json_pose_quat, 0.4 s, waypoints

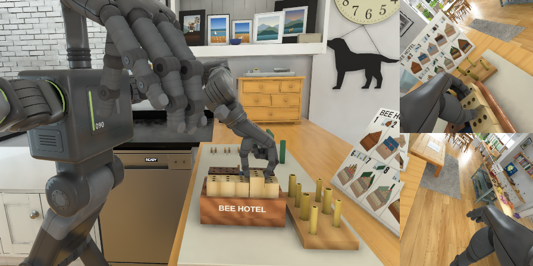R 457 -438 365, 0 0 -100, 97 -24 0, 96, tips 15 -12 123, 21 106 124, 4 106 125, -13 107 122, -28 104 102. L 518 -9 145, -2 2 -100, -99 -16 2, 30, tips 18 -22 126, 21 -67 127, 4 -66 128, -10 -40 67, -21 -39 60. Base. Camera 595 -672 404, -32 92 -23, 95 32 -2
{"right": {"position": [0.457, -0.438, 0.365], "rotation": [0.000, -0.786, -0.618, 0.002], "gripper": 0.096, "thumb": [0.015, -0.012, 0.123], "index": [0.021, 0.106, 0.124], "middle": [0.004, 0.106, 0.125], "ring": [-0.013, 0.107, 0.122], "little": [-0.028, 0.104, 0.102]}, "left": {"position": [0.518, -0.009, 0.145], "rotation": [0.001, -0.762, 0.648, 0.013], "gripper": 0.030, "thumb": [0.018, -0.022, 0.126], "index": [0.021, -0.067, 0.127], "middle": [0.004, -0.066, 0.128], "ring": [-0.010, -0.040, 0.067], "little": [-0.021, -0.039, 0.060]}, "base": [0.000, 0.000, 0.000]}

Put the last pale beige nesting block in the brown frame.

{"left": {"position": [0.517, -0.009, 0.142], "gripper": 0.016, "thumb": [0.018, -0.023, 0.126], "index": [0.021, -0.066, 0.127], "middle": [0.004, -0.065, 0.128], "little": [-0.022, -0.039, 0.060]}}
